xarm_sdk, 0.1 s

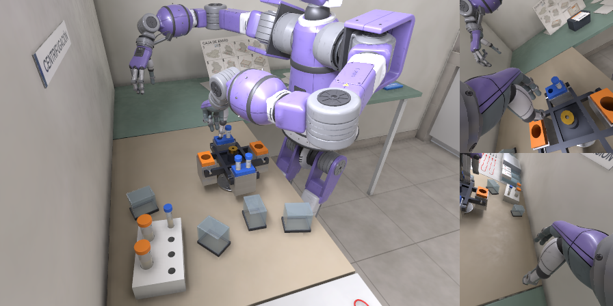R 409 -432 252, 0 0 -100, 76 64 0, 81, tips 15 -1 125, 24 95 126, 6 95 125, -10 40 66. L 318 -74 199, -1 -1 -100, 14 99 -1, 33, tips 15 -23 124, 24 -71 126, 6 -71 126, -10 -41 63. Base. Camera 733 610 657, -46 -68 -56, -83 56 0
right.set_servo_cartesian([409.0, -431.9, 252.5, -179.9, 0.0, 130.1])
right.set_gripper_position(720)
right.move_thumb(14.9, -1.4, 124.5)
right.move_index(23.8, 94.7, 125.8)
right.move_middle(6.4, 95.2, 125.0)
right.move_ring(-9.7, 40.2, 65.8)
left.set_servo_cartesian([318.0, -73.8, 199.2, -179.2, -0.4, 171.9])
left.set_gripper_position(292)
left.move_thumb(15.0, -22.9, 124.4)
left.move_index(24.5, -71.1, 126.0)
left.move_middle(6.3, -70.6, 125.9)
left.move_ring(-10.1, -40.5, 62.9)
base.move(0.0, 0.0, 0.0)

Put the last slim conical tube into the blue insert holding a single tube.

right.set_servo_cartesian([409.0, -432.1, 252.5, -179.9, 0.0, 130.1])
right.move_thumb(15.0, -1.0, 124.1)
right.move_index(23.8, 94.9, 125.8)
right.move_middle(6.4, 95.0, 125.0)
right.move_ring(-9.8, 40.2, 65.9)
left.set_servo_cartesian([367.5, -44.8, 193.0, -179.7, -0.2, 176.0])
left.set_gripper_position(293)
left.move_thumb(15.1, -22.1, 124.4)
left.move_index(23.5, -71.0, 125.0)
left.move_middle(6.3, -70.7, 125.8)
left.move_ring(-10.2, -40.3, 65.0)
base.move(-0.1, 0.0, 0.0)
